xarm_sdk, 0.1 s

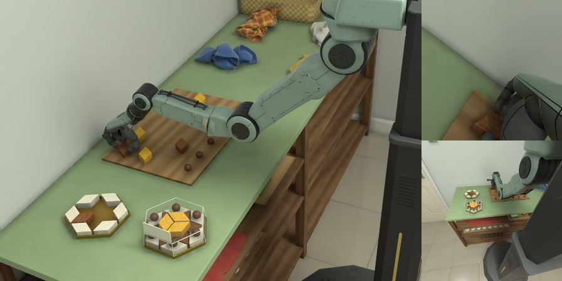R 832 13 803, 0 0 -100, 100 -6 0, 25, tips 22 25 129, 22 87 130, 8 52 90, -13 49 80. Base. Camera -228 1336 1996, 39 -72 -58, -90 -42 -8
arm.set_servo_cartesian([832.1, 12.9, 803.1, -179.9, 0.1, 86.3])
arm.set_gripper_position(186)
arm.move_thumb(22.1, 25.4, 128.6)
arm.move_index(22.2, 87.0, 130.2)
arm.move_middle(8.0, 52.4, 89.7)
arm.move_ring(-13.3, 48.6, 79.6)
base.move(0.0, 0.0, 0.0)

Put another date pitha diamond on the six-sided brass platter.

arm.set_servo_cartesian([832.1, 13.0, 803.2, -179.9, 0.1, 86.3])
arm.set_gripper_position(157)
arm.move_thumb(22.2, 28.9, 128.6)
arm.move_index(22.7, 83.5, 130.3)
arm.move_middle(8.1, 52.4, 89.8)
arm.move_ring(-13.3, 48.6, 79.4)
